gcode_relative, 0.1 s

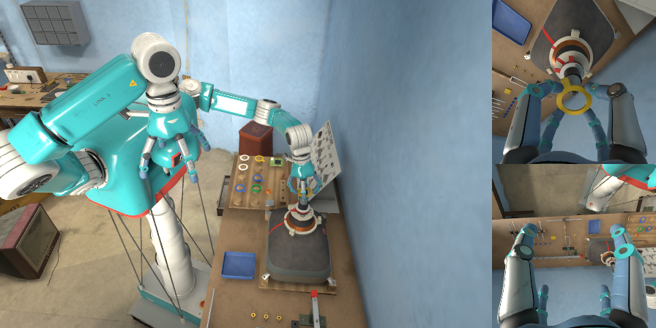R 365 -245 1418, 0 0 -100, 48 88 1, 126, tips 0 -73 123, 72 0 123, 0 72 123, -72 0 123. L 575 127 1075, 22 -7 -97, -23 97 -12, 47, tips 0 30 123, 30 0 123, 0 -30 123, -31 0 123. Base. Camera 706 -630 1806, -33 70 -63, 91 42 -1

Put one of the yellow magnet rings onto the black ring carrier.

T2 G91 G1 X0.3 Y0.2 Z-7.4 A0.0 B0.0 C0.0 S32.6
